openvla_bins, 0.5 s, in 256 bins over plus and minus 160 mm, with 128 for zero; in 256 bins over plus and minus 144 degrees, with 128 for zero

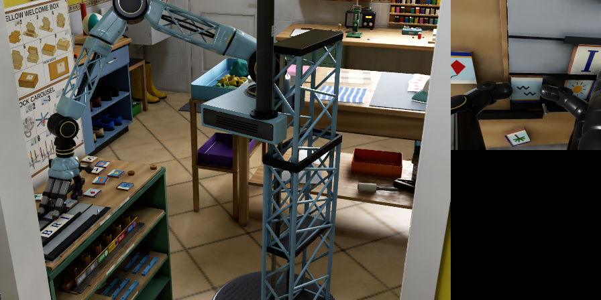R -545 183 1988, -2 94 33, -34 31 -89, 42, tips 0 -33 158, 30 118 163, 0 32 160, -30 115 165. Base. Camera 978, -1 -92 -40

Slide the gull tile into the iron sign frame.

128 128 128 128 128 128 81 128 126 128 128 127 128 128 130 128 128 128 129 128 128 128
